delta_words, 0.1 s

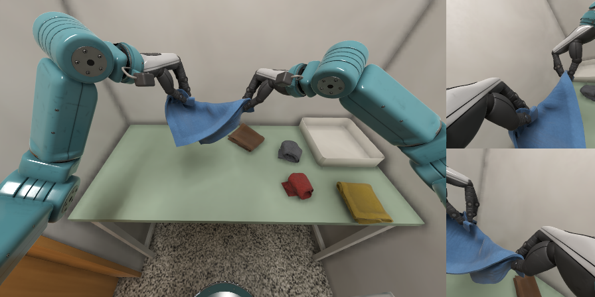R 66 238 406, -50 85 14, -19 -26 95, 0, tips 15 38 125, 22 50 125, 5 48 125. L -101 203 395, 28 92 28, -33 37 -87, 2, tips 15 -34 125, 21 -51 126, 3 -51 126. Base. Head -5 46. Camera 1365, 0 72 69, 100 0 0

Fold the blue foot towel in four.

R right 5 up 18 near 1 tipaway 3 cw 2 tipright 6t504533484i497478488m500489494 L down 11 tipnear 2 close 2t504464483i497524488m503514493 B500500500
